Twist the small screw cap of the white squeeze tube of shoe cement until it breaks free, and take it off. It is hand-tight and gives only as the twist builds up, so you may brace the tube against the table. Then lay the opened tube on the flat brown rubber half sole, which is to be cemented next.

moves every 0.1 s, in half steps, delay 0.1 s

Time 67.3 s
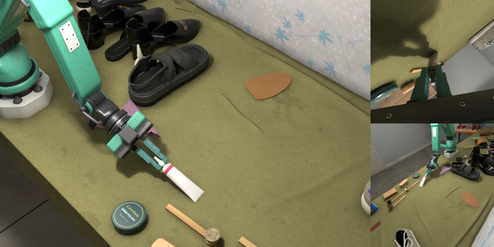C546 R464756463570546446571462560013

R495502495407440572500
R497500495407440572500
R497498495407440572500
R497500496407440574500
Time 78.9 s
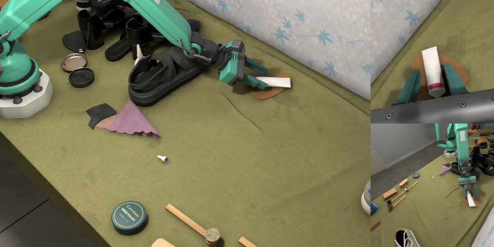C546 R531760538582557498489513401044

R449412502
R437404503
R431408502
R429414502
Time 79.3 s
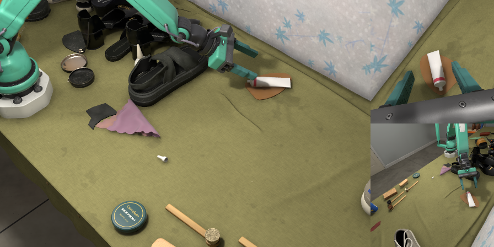C546 R523747538582557498489513401070

R441432502
R455450501
R474472501
hold
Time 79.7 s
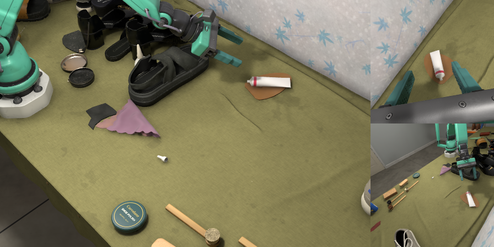C546 R514736539582557498489513401070

hold
hold
R500498500
hold
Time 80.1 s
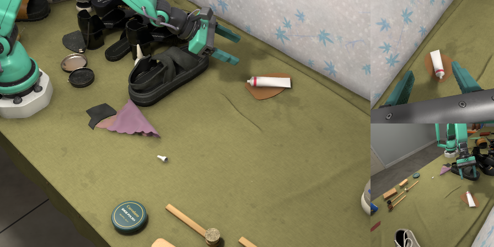C546 R513735539582557498489513401070

hold
hold
hold
hold
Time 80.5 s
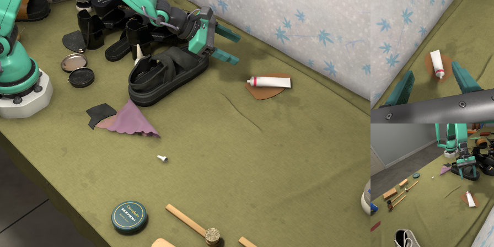C546 R513735539582557498489513401070

hold
hold
hold
hold
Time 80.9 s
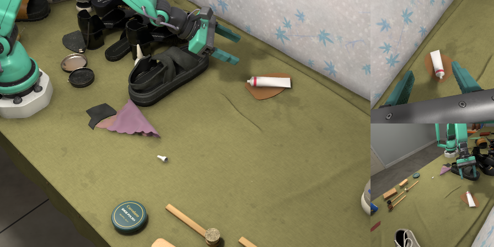C546 R513735539582557498489513401070

done
